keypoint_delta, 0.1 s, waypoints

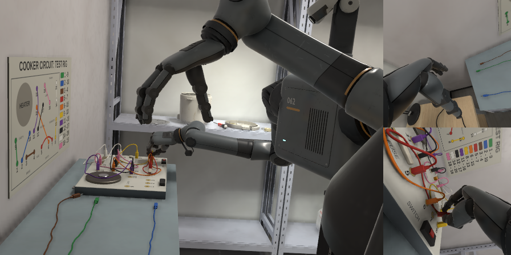R -136 400 1599, -41 74 53, -91 -34 -23, 0, tips 15 37 123, 24 57 124, 6 45 63, -14 43 56. L -20 96 664, 0 100 0, 93 0 36, 96, tips 17 13 122, 29 -106 123, 6 -107 125, -18 -107 121. Base. Camera 468, 1 17 99, 100 -8 0

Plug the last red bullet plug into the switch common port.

R501499500503508490503508491t505521492i498479490m500500500r500500500 L500500500 B500500500
